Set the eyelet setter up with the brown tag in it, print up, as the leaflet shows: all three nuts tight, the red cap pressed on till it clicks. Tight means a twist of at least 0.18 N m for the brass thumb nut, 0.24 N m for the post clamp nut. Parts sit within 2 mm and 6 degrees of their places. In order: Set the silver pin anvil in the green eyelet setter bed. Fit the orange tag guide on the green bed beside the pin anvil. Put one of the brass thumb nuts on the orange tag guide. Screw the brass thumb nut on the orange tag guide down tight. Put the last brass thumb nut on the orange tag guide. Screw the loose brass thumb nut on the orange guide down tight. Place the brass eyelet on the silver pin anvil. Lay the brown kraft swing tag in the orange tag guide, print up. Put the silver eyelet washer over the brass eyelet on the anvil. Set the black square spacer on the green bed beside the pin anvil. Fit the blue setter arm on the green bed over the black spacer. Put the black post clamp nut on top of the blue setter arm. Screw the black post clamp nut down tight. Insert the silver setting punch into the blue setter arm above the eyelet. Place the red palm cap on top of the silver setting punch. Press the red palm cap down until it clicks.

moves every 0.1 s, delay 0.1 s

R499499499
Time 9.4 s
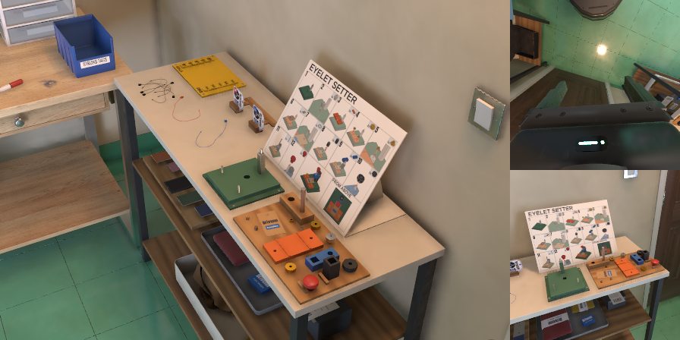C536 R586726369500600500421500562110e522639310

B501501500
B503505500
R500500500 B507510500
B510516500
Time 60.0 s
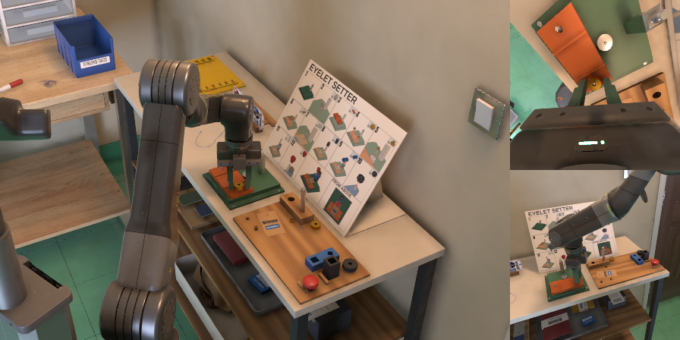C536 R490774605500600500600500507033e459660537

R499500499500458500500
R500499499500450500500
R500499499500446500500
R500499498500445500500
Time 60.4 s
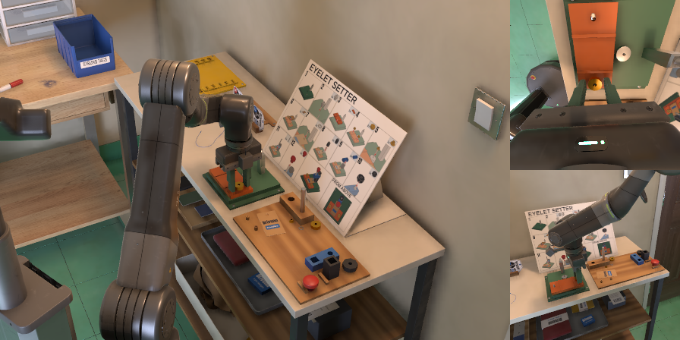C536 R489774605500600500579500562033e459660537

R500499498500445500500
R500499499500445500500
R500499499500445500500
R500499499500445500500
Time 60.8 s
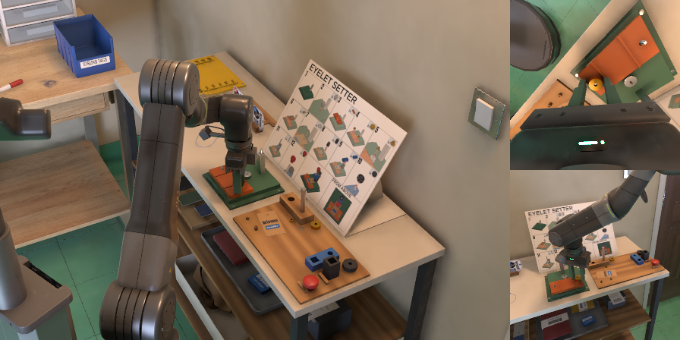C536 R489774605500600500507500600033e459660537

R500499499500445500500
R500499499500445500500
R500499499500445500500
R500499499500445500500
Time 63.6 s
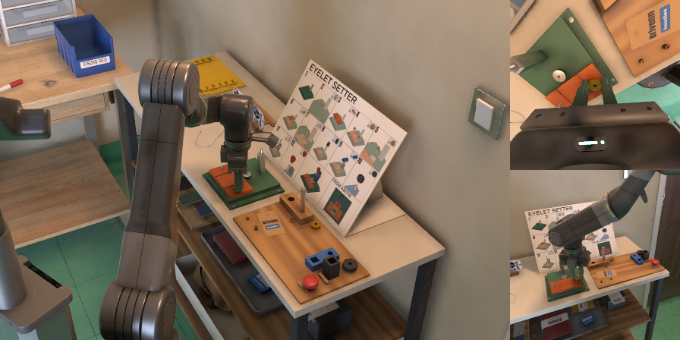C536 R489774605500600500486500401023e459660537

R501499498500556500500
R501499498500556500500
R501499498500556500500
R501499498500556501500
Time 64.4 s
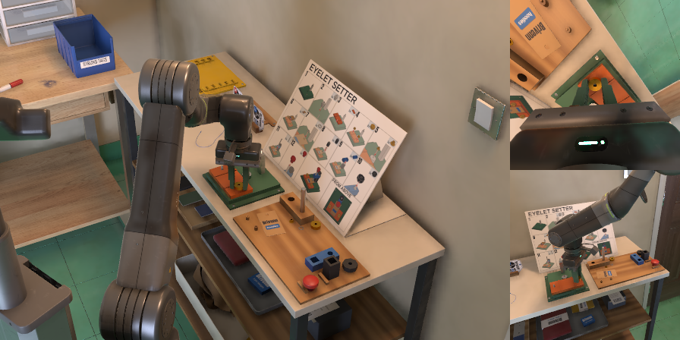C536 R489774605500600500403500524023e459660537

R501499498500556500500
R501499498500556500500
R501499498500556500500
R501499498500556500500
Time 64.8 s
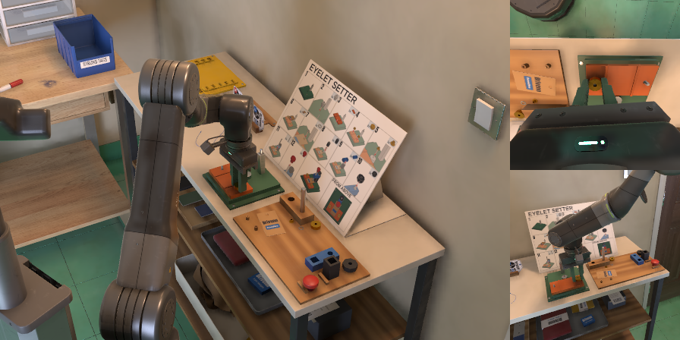C536 R489774605500600500453500588023e459660537

R501499498500556500500
R501499498500556500500
R501499498500556500500
R501499498500556500500
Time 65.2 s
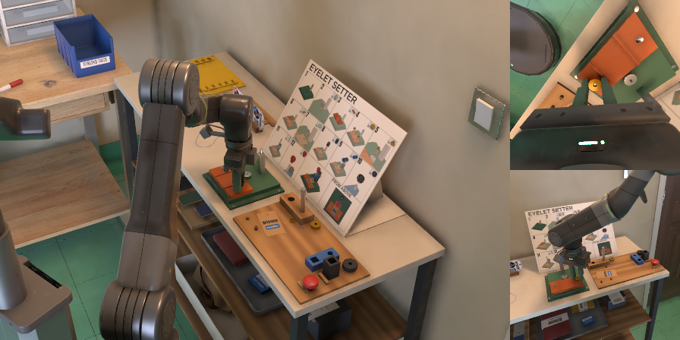C536 R489774605500600500534500594023e459660537

R501499498500556500500
R501499498500555500500
R501498498500548500500
R501498498500537500500
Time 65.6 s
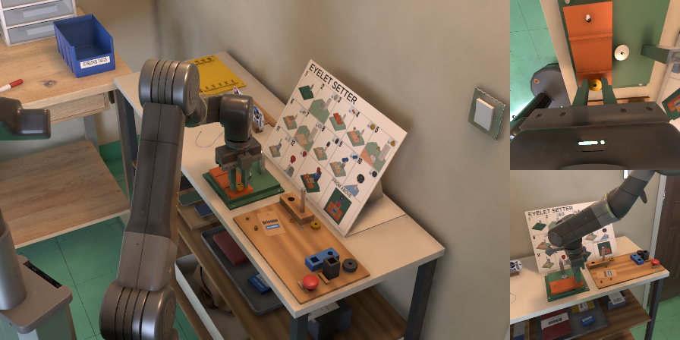C536 R489774605500600500592500539023e459661537

R501498498500521500500
R501498498500508500500
hold
hold
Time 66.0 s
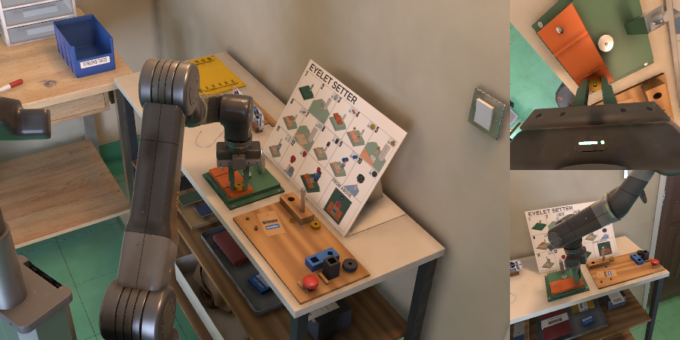C536 R489774605500600500600500505023e459661537

R501498498500502500510
hold
R501498498500500500500
R501498498500495500500
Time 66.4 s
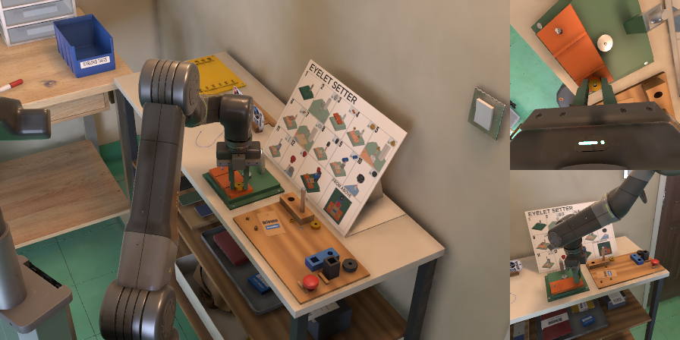C536 R489774605500600500600500503023e459661537

R500499498500483500500
R500500499500470500500
R500499499501458500500
R500499499501450500500
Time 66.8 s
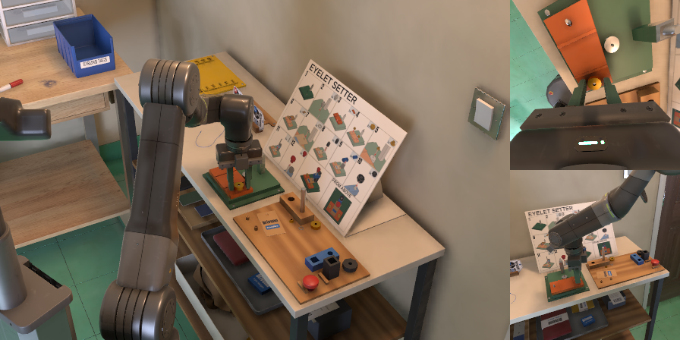C536 R490774605500600500596500528033e459660537

R500499499500446500500
R500499499500445500500
R500499499500445500500
R500499499500445500500
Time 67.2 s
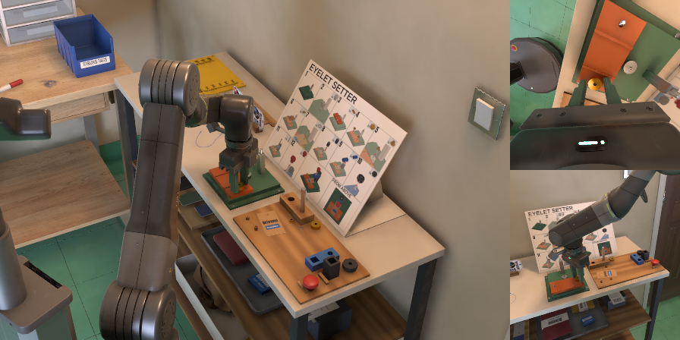C536 R489774605500600500547500588033e459660537

R500499499500445500500
R500499499500445500500
R500499498500445500500
R500500498500445500500
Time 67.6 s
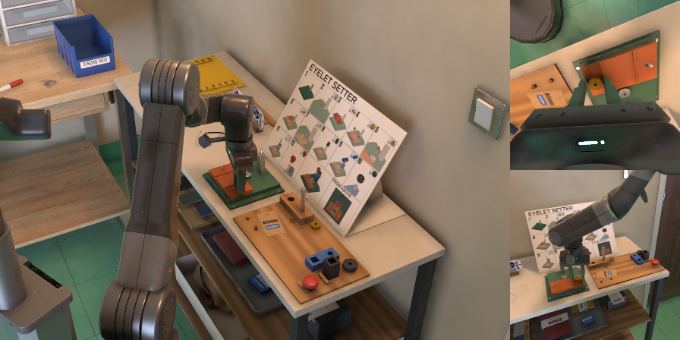C536 R489774605500600500466500594033e459660537

R500499499500445500500
R500499499500446500500
R500499499500446500500
R500499499500445500500
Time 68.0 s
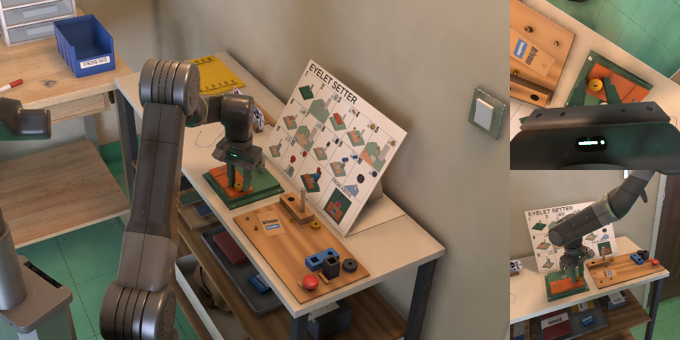C536 R489774605500600500407500538033e459660537

R500499499500445500500
R500500499501445500500
R500500499501445500500
R500499498500445499500
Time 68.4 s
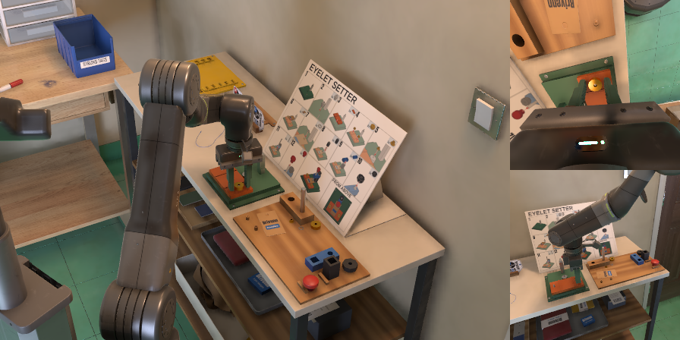C536 R489774605500600500410500457033e459660537

R500498499500445499500
R500499499500445500500
R500499499500445500500
R500499499500445500500
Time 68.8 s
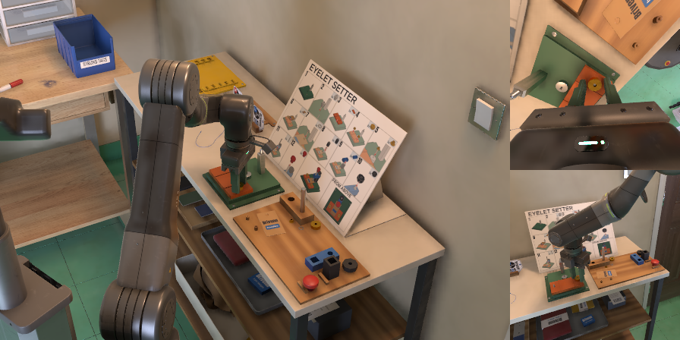C536 R489774605500600500472500404033e459660537

R500499499500445500500
R500499499500447500479
R500499499500454500500
R500499499501464500500
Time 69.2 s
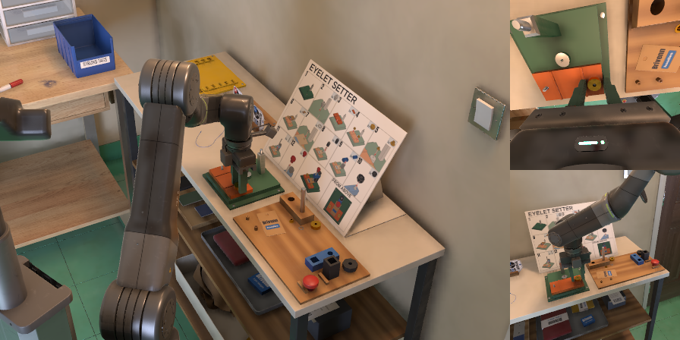C536 R489774605500600500552500414033e459660537

R500500498501481500500
R500499498500497500500
R501499498500513500500
R501499498500527500500
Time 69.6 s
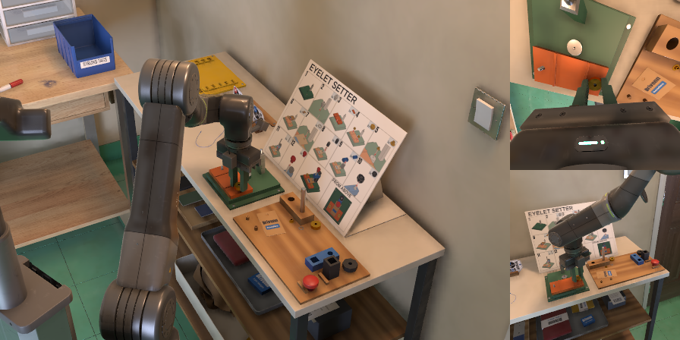C536 R489774605500600500576500435023e459660537

R501499498500541500500
R500499498500551500500
R500499498500555500500
R501499498500556501500
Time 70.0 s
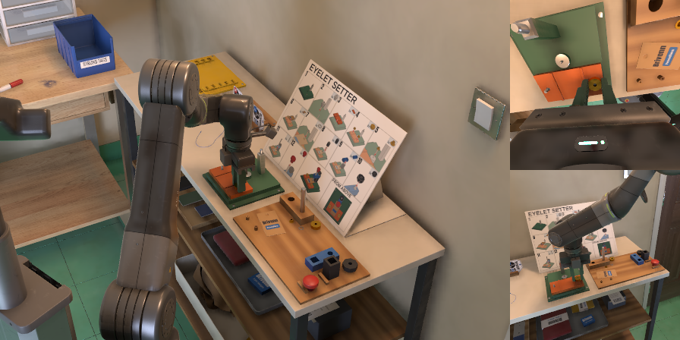C536 R489774605500600500530500405023e459660537

R501499498500555501500
R501499498500555500500
R501499498500556500500
R501499498500556500500
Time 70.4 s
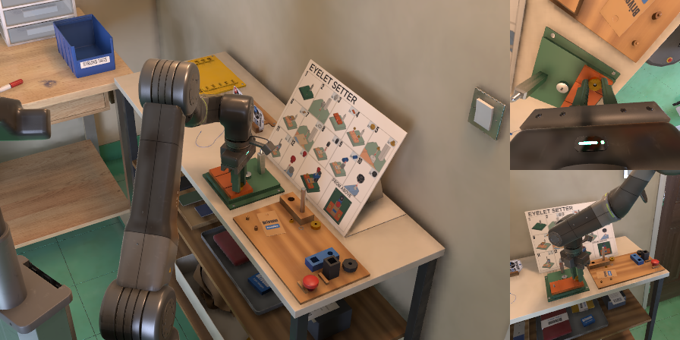C536 R489774605500600500449500414023e459660537

R501499498500555500500
R501499498500555500500
R501499498500556500500
R501499498500556500500
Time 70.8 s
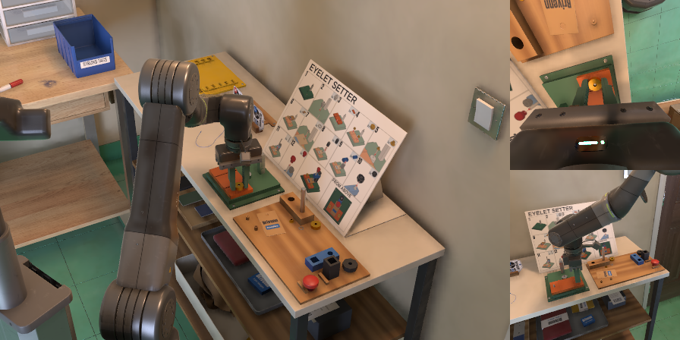C536 R489774605500600500402500480023e459660537

R501499498500555500500
R501499498500555500500
R501499498500556500500
R501499498500556500500
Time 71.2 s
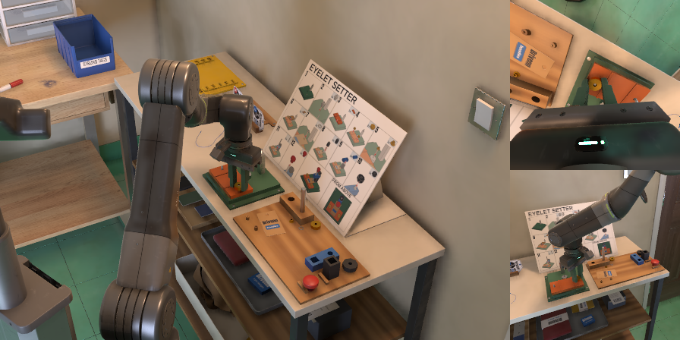C536 R489774605500600500419500559023e459660537

R501499498500555500500
R501499498500555500500
R501499498500556500500
R501499498501556500500
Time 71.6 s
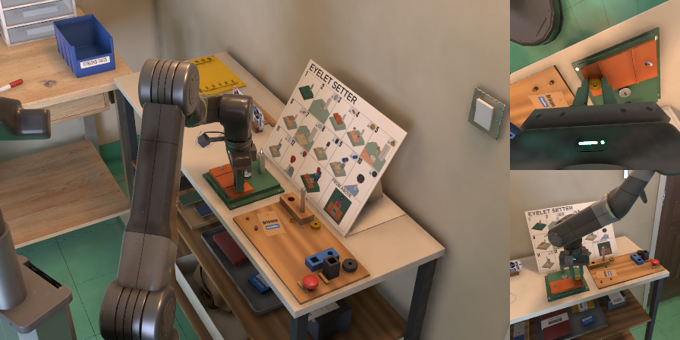C536 R489774605500600500490500599023e459660537

R501499498501555500500
R501499498500554500500
R501499498500545500500
R501499498500534500500
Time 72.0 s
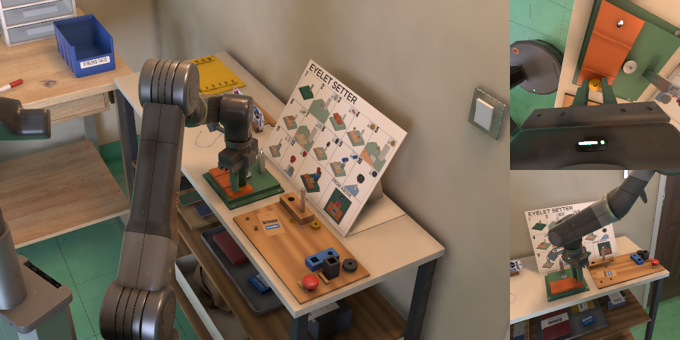C536 R489774605500600500566500575023e459660537

R500499498500520500500
hold
hold
R500499499500508500500
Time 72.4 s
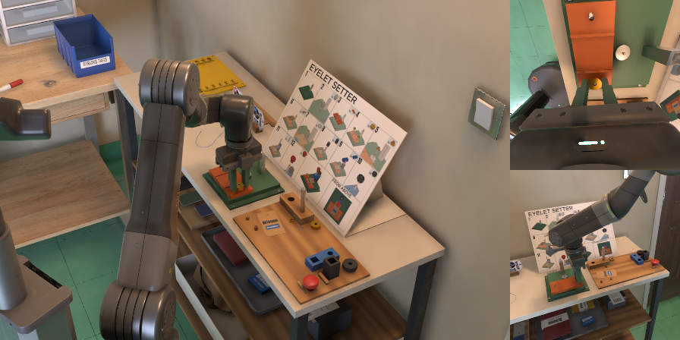C536 R489774605500600500586500551025e459660537

R500499499500514500510
R500499499501511500508
hold
hold
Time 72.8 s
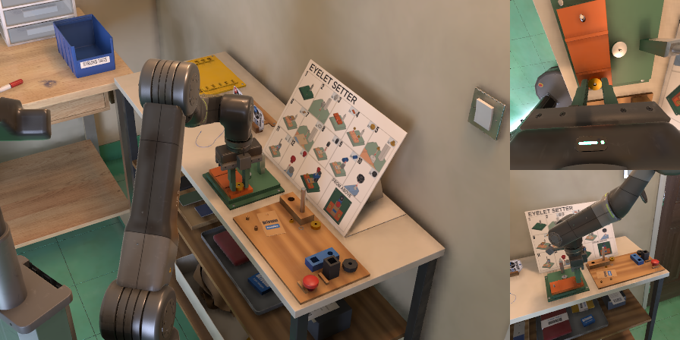C536 R489774605500600500592500540025e459660537

hold
hold
R500497499
R501491498
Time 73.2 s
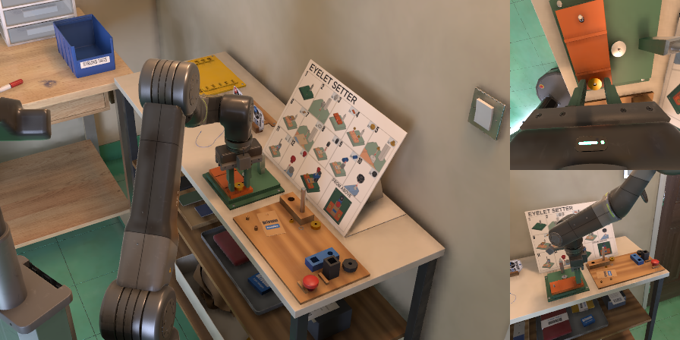C536 R489774605500600500592500538033e459660537

R503484497500500500506
R513480491500497500500
R524479484500494500500
R533480476500491500500
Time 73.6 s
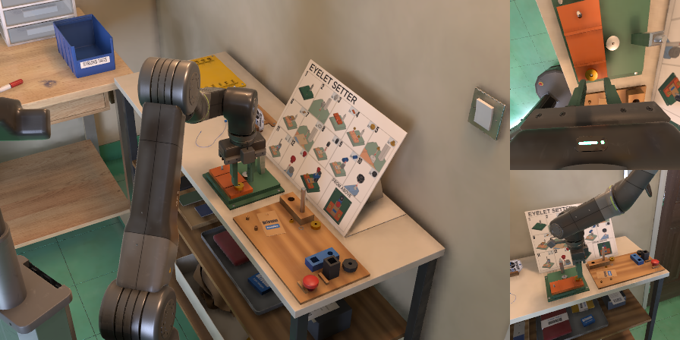C536 R493767603500600500591500541034e459658533

R539481473500488500500
R542483471500486500500
R542484471500486500500
R542483471499486500500
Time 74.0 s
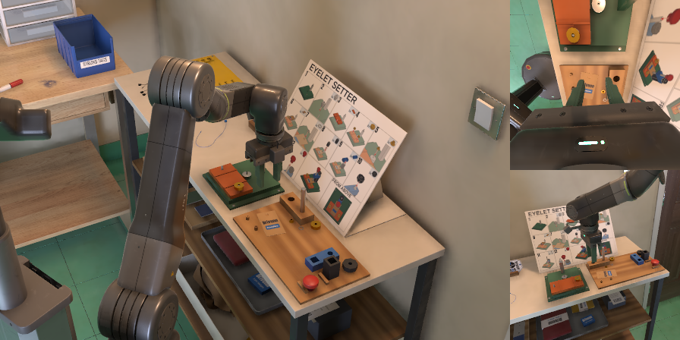C536 R511760591500600501582500558039e466654525

R540484473499486500500
R536488476500488500500
R531492479500490499500
R526499481500492499500
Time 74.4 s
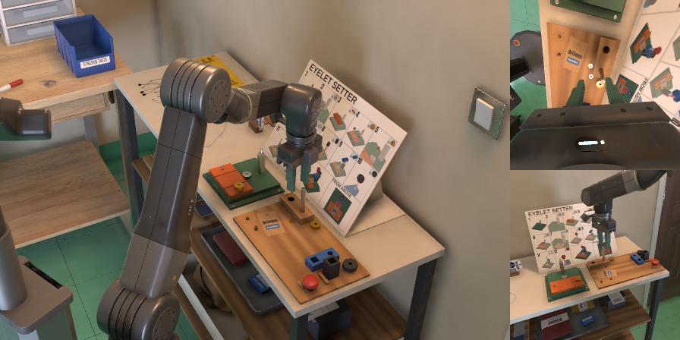C536 R527754580499600500569500572039e473652519

R521507484500493500500
R517515488500493500500
R512522491500493500500
R507530494500495500500
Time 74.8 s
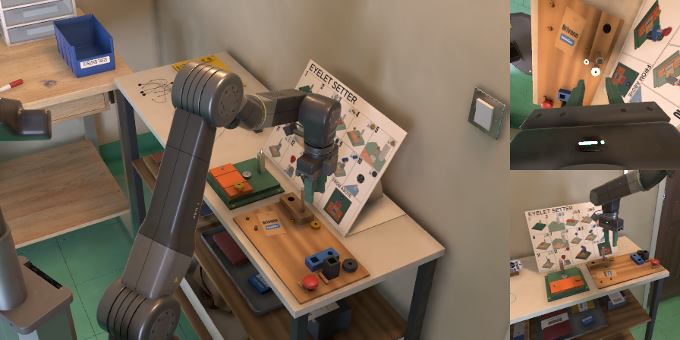C536 R537758574499600500560500580039e478653518

R503535497500497499500
R501531499
R499522499
R499511499500500500500
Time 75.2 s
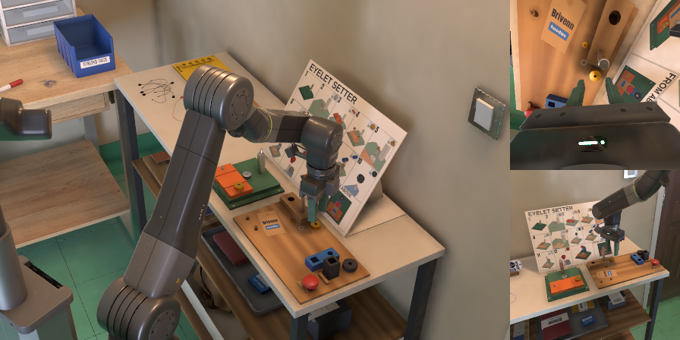C536 R538772573500600500557500582039e482658523

hold
hold
hold
R499506500
R499513501
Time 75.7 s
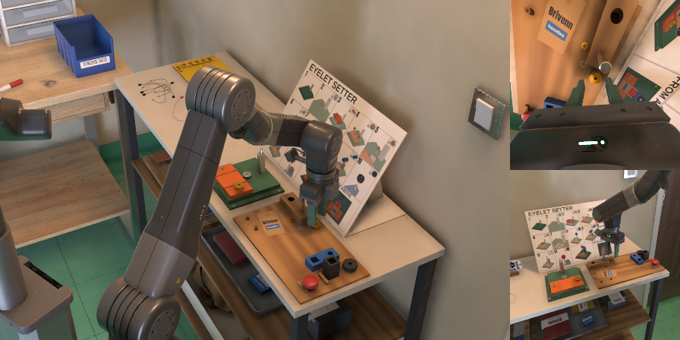C536 R538774573500600500557500582039e483659524

R499514501500499500500
R499510500
R499505499
hold
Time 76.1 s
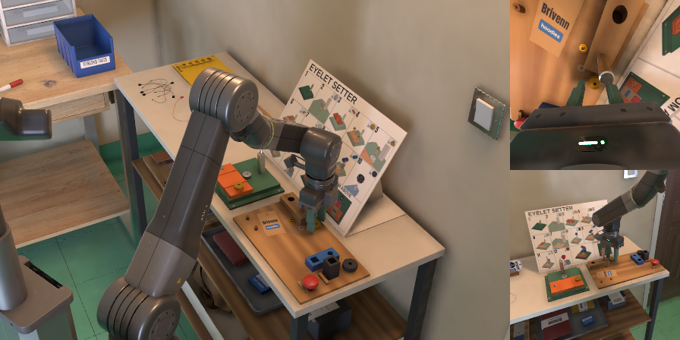C536 R538779574500600500556500583039e485661526

hold
R500499499500500500474
hold
hold
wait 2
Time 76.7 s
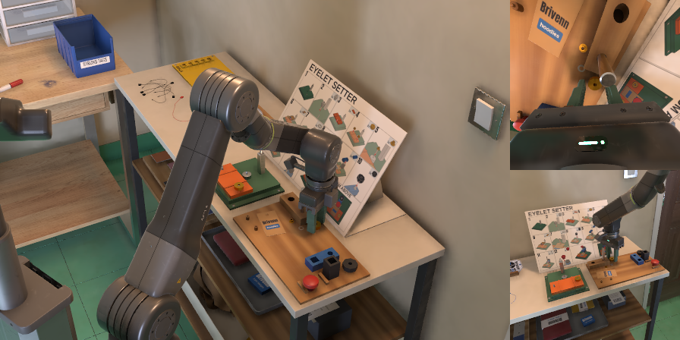C536 R538780573500600500556500583026e485661527

hold
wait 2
R499490500
R499479500
R499466499
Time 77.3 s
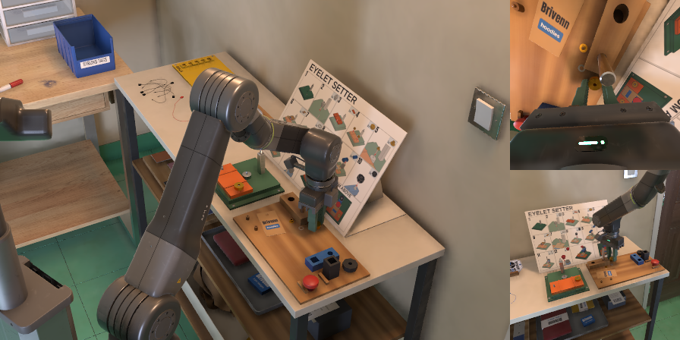C536 R538778574499600500556501583025e485661526

R499458500500499500500
R496455502500495500500
R493458505500492500500
R488465510500491500500
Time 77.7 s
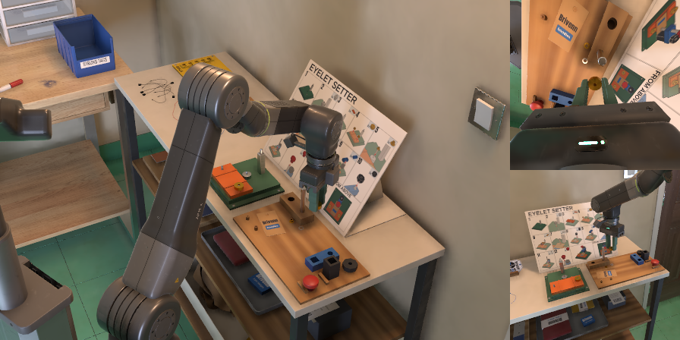C536 R537762574500600500553500585025e480655520

R484474514500491500500
R479484518500491500500
R475493521500490500500
R471502525500489500500
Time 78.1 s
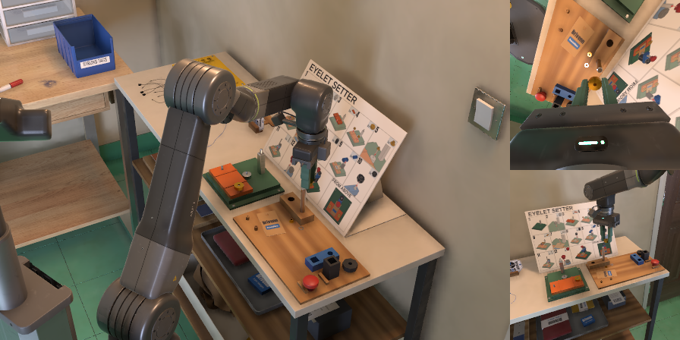C536 R530750580500600500541500591025e474652518

R467508528500488501500
R464512531500486501500
R462512532500486500500
R462512533501486500500
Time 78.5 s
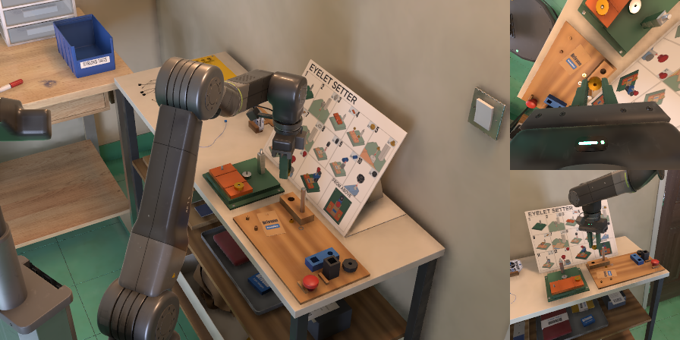C536 R516753593499600499523501597025e469654525

R462512533501485500500
R462512532500485500500
R462512532500486500500
R463512532501486501500
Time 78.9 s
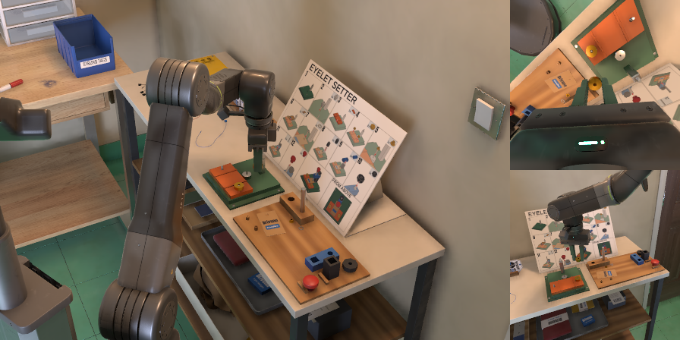C536 R499759608500600499501501600025e462659534

R463512532501486501500
R465513530500488500500
R470514526500492500500
R480514517501496500500
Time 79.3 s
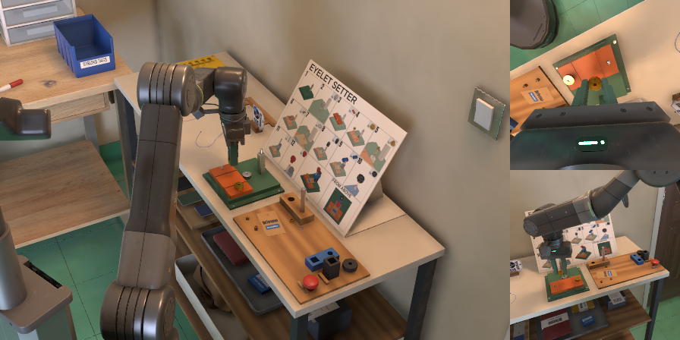C536 R483765622500600499481501598025e456666544

R490513508501496500500
R496507502501484501500
R499502499500469501500
R501499498500457500500
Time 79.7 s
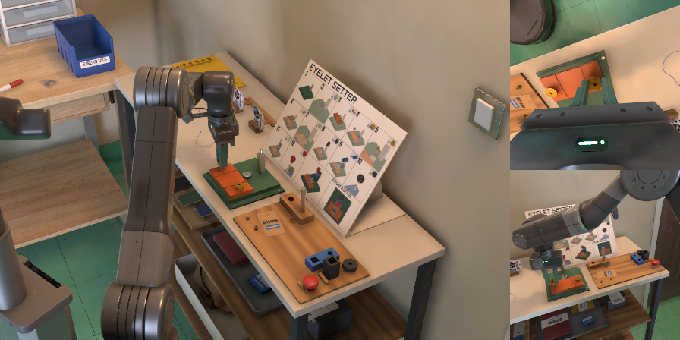C536 R477770628500600499467500594025e453670548

R501498499500449500500
R500498499500446500500
R500499499500445500500
R500499498500445500500
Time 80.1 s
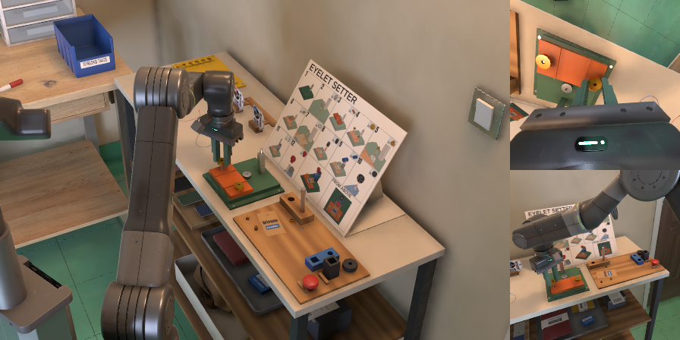C536 R477770628500600499412500548025e453670548

R500499498500446501500
R500499499500445501500
R500499499500446500500
R500499499501453500500
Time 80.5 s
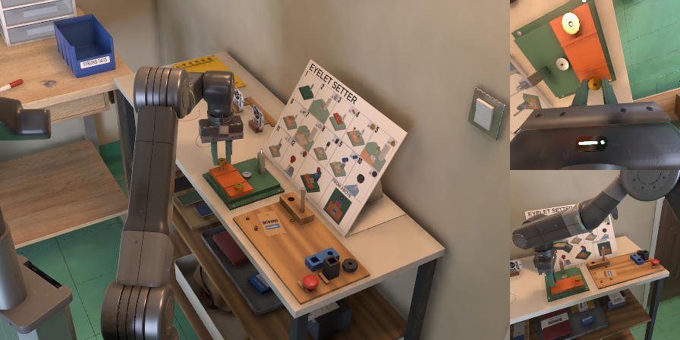C536 R477770627500600499405499467025e453670548

R500499499501462500500
R501499498500478500500
hold
hold
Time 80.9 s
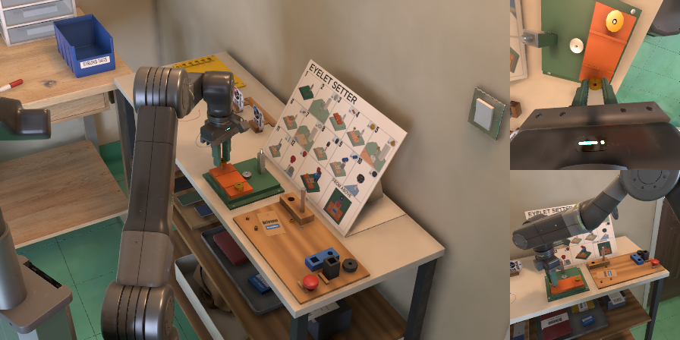C536 R477770627500600499437500422025e453670548

hold
R500500499501499500500
R499501499
R499502499
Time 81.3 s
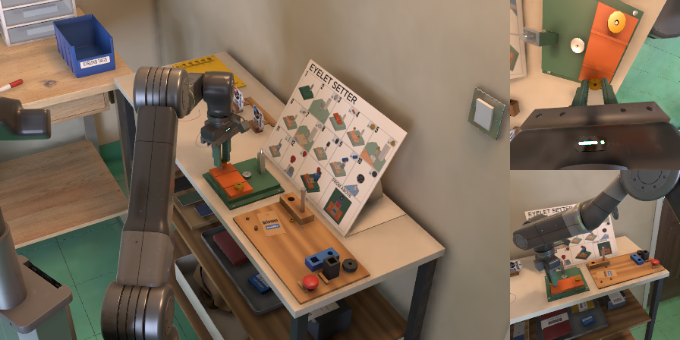C536 R477771627500600500438500421025e453670548

R500504499
R501506498
R500505498
R500502499
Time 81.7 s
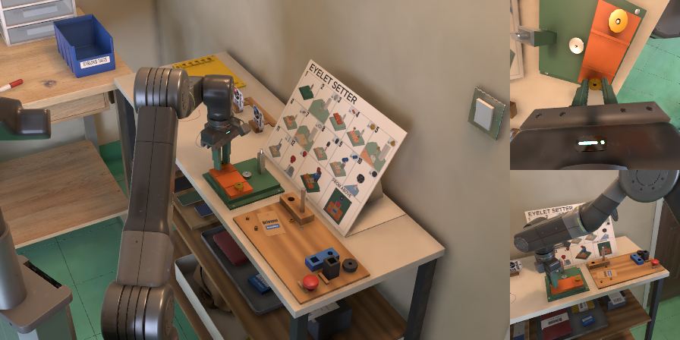C536 R477773627500600500438500421025e453671549

hold
hold
R500500499501515500500
R500500499501532500500
R500500499500544501500
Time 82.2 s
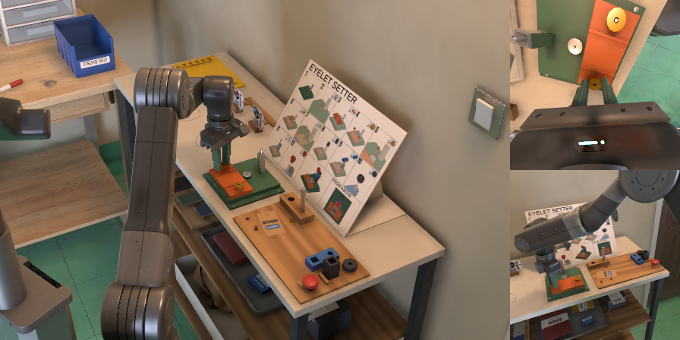C536 R477773627500600500431500427025e453671549

R500500499500552501500
R500500499500555500500
R500500498500555500500
R500500498500555501500
